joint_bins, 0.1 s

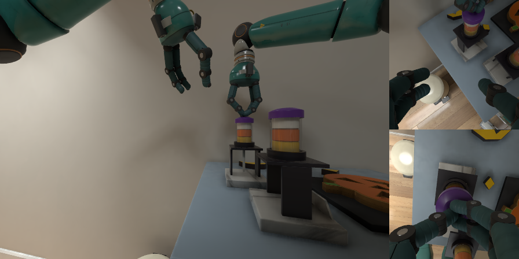R joints 127 58 -71 78 -77 104 -40, 578 -163 1010, 1 0 -100, 0 -100 0, 0, tips 0 -4 141, 12 3 143, -12 3 142. L joints 118 49 -42 112 -97 98 -54, 487 -6 1070, 42 -35 -84, -76 -64 -12, 62, tips 0 40 146, 12 -39 146, -12 -39 147. Torso joints 364. Base. Head -1 0. Camera 181 -2 959, 100 -2 0, -2 -100 0

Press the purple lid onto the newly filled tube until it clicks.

132 130 130 130 128 131 130 81 128 116 129 128 139 129 128 138 129 128 128 128 129 128 128 129 126 128 128 128 128 128 128 128 128 128 128 128 128 128 128 128
